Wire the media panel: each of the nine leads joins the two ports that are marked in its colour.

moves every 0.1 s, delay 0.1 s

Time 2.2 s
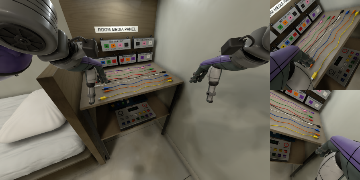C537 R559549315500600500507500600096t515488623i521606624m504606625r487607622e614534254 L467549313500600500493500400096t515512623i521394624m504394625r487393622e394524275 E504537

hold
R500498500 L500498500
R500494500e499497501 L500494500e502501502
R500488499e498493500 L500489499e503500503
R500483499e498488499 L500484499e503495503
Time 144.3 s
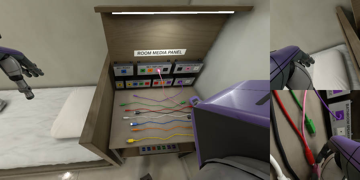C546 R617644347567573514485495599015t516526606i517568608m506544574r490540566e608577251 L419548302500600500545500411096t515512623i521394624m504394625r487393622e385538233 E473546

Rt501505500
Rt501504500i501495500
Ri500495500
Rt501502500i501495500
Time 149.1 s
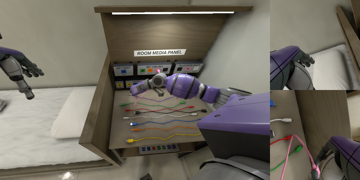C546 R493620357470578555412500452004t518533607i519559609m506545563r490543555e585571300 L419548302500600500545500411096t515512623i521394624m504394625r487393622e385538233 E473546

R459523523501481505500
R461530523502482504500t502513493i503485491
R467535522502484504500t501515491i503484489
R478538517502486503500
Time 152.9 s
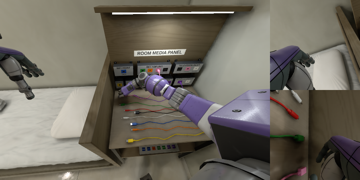C546 R474633367446573542435495424018t517524607i517570608m506544574r490540566e551579308 L419548302500600500545500411096t515512623i521394624m504394625r487393622e385538233 E473546

R498496498490512502500t500502499i500498499
R498495498487514503500t500506498i501494498m500500498r500500498
R498495499487514503500t500502499i500498499m500499500r500499500e509502498
R497496500487515503500t500504499i501496499m500500498r500500498e508501498
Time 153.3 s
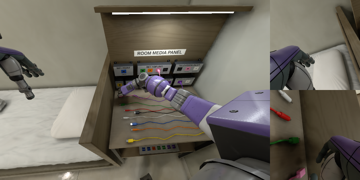C546 R473632366450577539424483437012t517528606i517566606m507544573r490540565e554581307 L419548302500600500545500411096t515512623i521394624m504394625r487393622e385538233 E473546

R497498500487515503500t500497501i500502501m500500501r500500501
R497498502487515503500
R498501503487515503500t500497501i499503501
R499502503487515503500
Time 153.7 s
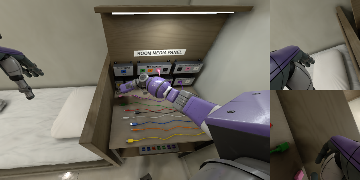C546 R472631366454582535415472456013t517527606i518567607m507544573r490540565e556581306 L419548302500600500545500411096t515512623i521394624m504394625r487393622e385538233 E473546

R500504502487516503500
R501504502488516502500
R501503502488515502500
R501503501488515503500
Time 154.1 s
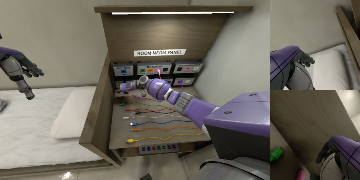C546 R472633367458586529409462481015t517526606i517568607m507544574r490540566e557583304 L419548302500600500545500411096t515512623i521394624m504394625r487393622e385538233 E473546

R501504501488515503500
R501504501488516503500
R501503502488516503500
R502503501488515503500e509497501
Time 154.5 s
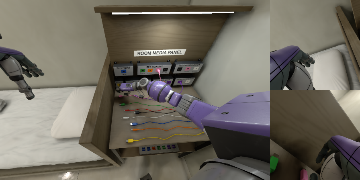C546 R473634368461589522410458512015t517526606i517568607m507544574r490540566e560584302 L419548302500600500545500411096t515512623i521394624m504394625r487393622e385538233 E473546

R502503500488515503500
R502503501488515503500
R501503500488516503500
R502503501488516503500
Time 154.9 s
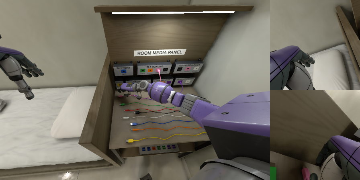C546 R474635368461591515417458538015t517526606i517568607m507544574r490540566e564582303 L419548302500600500545500411096t515512623i521394624m504394625r487393622e385538233 E473546

R502503500488516504500
R502503500488516504500
R501504500488516504500
R501504500488516503500
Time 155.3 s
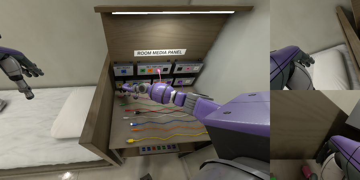C546 R474636368460591510429462559015t517526606i517568607m507544574r490540566e565580304 L419548302500600500545500411096t515512623i521394624m504394625r487393622e385538233 E473546

R501504500488516504500
R502504500488517504500
R503505500488517504500
R503505500489516504500
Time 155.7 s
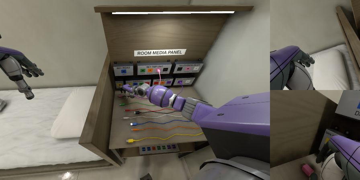C546 R475638367456590503449472581015t517526606i517568607m507544574r490540566e563588297 L419548302500600500545500411096t515512623i521394624m504394625r487393622e385538233 E473546

R503505500489516504500
R503505500489516504500
R503505499488516504500
R503506499489515504500
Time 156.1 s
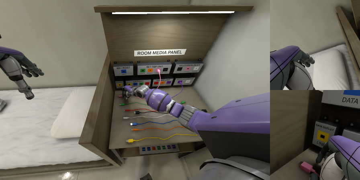C546 R476640367451587500467482593015t517526606i517568607m507544574r490540566e561592293 L419548302500600500545500411096t515512623i521394624m504394625r487393622e385538233 E473546

R503506499489515504500
R502504499493510502500
hold
R500501500500500500500
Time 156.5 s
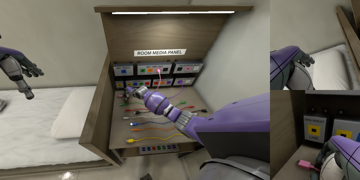C546 R477642367446584497487495599015t517526606i517568607m507544574r490540566e557596288 L419548302500600500545500411096t515512623i521394624m504394625r487393622e385538233 E473546

R500501500
hold
R499499501t500501500i500498500
R495500505t500503499i500497499
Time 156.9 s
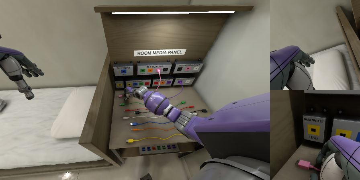C546 R477642367446584497487495599015t517526606i517568607m507544574r490540566e557596288 L419548302500600500545500411096t515512623i521394624m504394625r487393622e385538233 E473546

R491501508500500499500t500501500i500499500
R491505506t500504499i500497499
R494509502t500500501i500500501
R498510500t500499500
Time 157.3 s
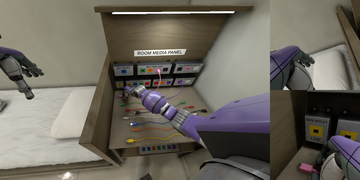C546 R474643369447585497487495599011t517529606i518565607m507544574r490540566e553596290 L419548302500600500545500411096t515512623i521394624m504394625r487393622e385538233 E473546

R499508500
Rt500499500i500501500
R500503500
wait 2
Rt500504501i501495500
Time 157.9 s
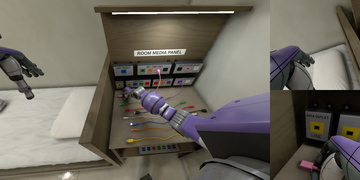C546 R474646369447585497487495599013t518528606i517567608m507544574r490540566e552596290 L419548302500600500545500411096t515512623i521394624m504394625r487393622e385538233 E473546

hold
Ri500495500
Rt499503500i500495500
Ri500495500
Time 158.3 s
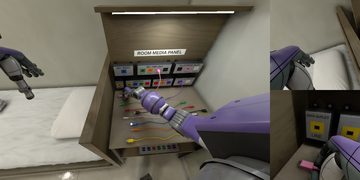C546 R474646369447585497487495599007t519531606i518562608m507544574r490540566e552596290 L419548302500600500545500411096t515512623i521394624m504394625r487393622e385538233 E473546

Ri501495500
Rt499503501i501495500
Rt499500500i500498499
Rt500506497i501493495m500500498r500500498
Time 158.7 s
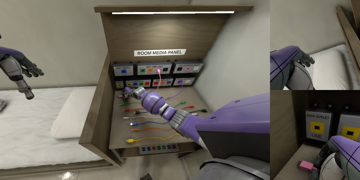C546 R473646369447585497487495599002t518533606i519556608m507544574r490540566e552596290 L419548302500600500545500411096t515512623i521394624m504394625r487393622e385538233 E473546

Rt500512494i502488493m500500497r500500497
Rt501513494i503488493m500500497r500500497
Rt500510496i501491496m500500497r500500497
Rt500512494i501488493m500500497r500500497
